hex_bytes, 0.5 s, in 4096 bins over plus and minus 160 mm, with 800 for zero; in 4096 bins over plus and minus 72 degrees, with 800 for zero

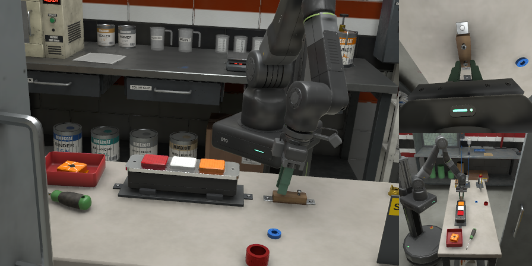R 222 508 997, -14 99 1, -8 0 -100, 23. Base. Camera 546, 2 36 93, 100 -5 0

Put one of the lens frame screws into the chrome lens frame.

80380A7D6800800800F00800800800
